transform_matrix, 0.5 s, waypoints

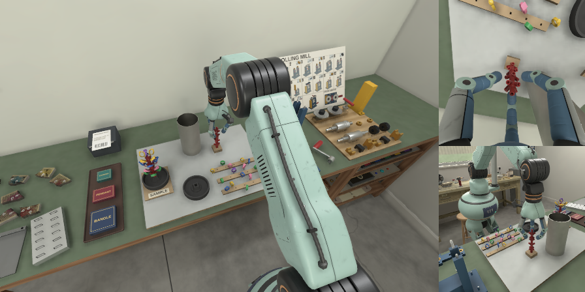R 583 -209 127, -1 0 -100, 48 88 0, 40, tips 0 -28 146, 24 14 147, -24 14 147. Base. Camera 37 164 736, 56 -40 -73, -58 -82 0
matrix: -0.877 0.480 -0.006 0.583 0.480 0.877 0.001 -0.209 0.006 -0.002 -1.000 0.127; gripper: 0.040; thumb: 0.000 -0.028 0.146; index: 0.024 0.014 0.147; middle: -0.024 0.014 0.147
base: 0.000 0.000 0.000

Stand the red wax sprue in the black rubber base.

matrix: -0.877 0.480 -0.012 0.583 0.480 0.877 -0.001 -0.209 0.010 -0.007 -1.000 0.123; gripper: 0.029; thumb: 0.000 -0.023 0.146; index: 0.019 0.012 0.147; middle: -0.019 0.012 0.147
